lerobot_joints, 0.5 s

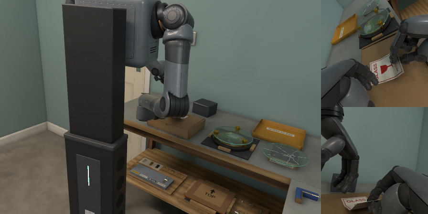R joints -22 14 -45 102 92 75 -51, 393 -152 83, 73 -18 -66, 36 -72 59, 0, tips 16 42 122, 24 51 124, 6 45 64, -14 43 57. L joints 80 20 -113 86 77 -24 8, 472 -94 101, -2 20 -98, -12 97 20, 50, tips 17 -14 124, 27 -80 124, 6 -80 125, -16 -80 121. Torso joints 836. Base. Camera -837 -494 622, 88 30 -36, 35 -93 7
{"right_j1.pos": -21.6, "right_j2.pos": 13.6, "right_j3.pos": -45.1, "right_j4.pos": 101.7, "right_j5.pos": 92.2, "right_j6.pos": 75.1, "right_j7.pos": -50.9, "right_grip.pos": 0, "right_thumb_x.pos": 15.8, "right_thumb_y.pos": 41.5, "right_thumb_z.pos": 122.3, "right_index_x.pos": 23.8, "right_index_y.pos": 50.9, "right_index_z.pos": 123.8, "right_middle_x.pos": 5.6, "right_middle_y.pos": 44.6, "right_middle_z.pos": 63.6, "right_ring_x.pos": -13.6, "right_ring_y.pos": 43.0, "right_ring_z.pos": 56.8, "left_j1.pos": 80.2, "left_j2.pos": 20.2, "left_j3.pos": -112.9, "left_j4.pos": 86.4, "left_j5.pos": 77.5, "left_j6.pos": -23.8, "left_j7.pos": 7.6, "left_grip.pos": 52, "left_thumb_x.pos": 17.1, "left_thumb_y.pos": -13.6, "left_thumb_z.pos": 123.8, "left_index_x.pos": 26.5, "left_index_y.pos": -79.6, "left_index_z.pos": 124.3, "left_middle_x.pos": 5.6, "left_middle_y.pos": -79.9, "left_middle_z.pos": 124.6, "left_ring_x.pos": -15.5, "left_ring_y.pos": -80.0, "left_ring_z.pos": 121.0, "t1.pos": 836.4, "forward.pos": 0.0, "left.pos": 0.0, "turn_left.pos": 0.0}

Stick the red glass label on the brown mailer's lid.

{"right_j1.pos": -21.6, "right_j2.pos": 13.6, "right_j3.pos": -45.1, "right_j4.pos": 101.6, "right_j5.pos": 92.1, "right_j6.pos": 75.1, "right_j7.pos": -50.9, "right_grip.pos": 0, "right_thumb_x.pos": 18.0, "right_thumb_y.pos": 48.7, "right_thumb_z.pos": 119.8, "right_index_x.pos": 23.4, "right_index_y.pos": 43.9, "right_index_z.pos": 120.8, "right_middle_x.pos": 5.6, "right_middle_y.pos": 44.6, "right_middle_z.pos": 63.5, "right_ring_x.pos": -13.4, "right_ring_y.pos": 42.6, "right_ring_z.pos": 57.3, "left_j1.pos": 76.2, "left_j2.pos": 11.1, "left_j3.pos": -111.7, "left_j4.pos": 76.2, "left_j5.pos": 77.8, "left_j6.pos": -24.7, "left_j7.pos": 6.6, "left_grip.pos": 52, "left_thumb_x.pos": 16.9, "left_thumb_y.pos": -14.3, "left_thumb_z.pos": 123.7, "left_index_x.pos": 26.8, "left_index_y.pos": -79.6, "left_index_z.pos": 124.3, "left_middle_x.pos": 5.6, "left_middle_y.pos": -79.9, "left_middle_z.pos": 124.6, "left_ring_x.pos": -15.8, "left_ring_y.pos": -80.2, "left_ring_z.pos": 121.1, "t1.pos": 836.5, "forward.pos": 0.0, "left.pos": 0.0, "turn_left.pos": 0.0}
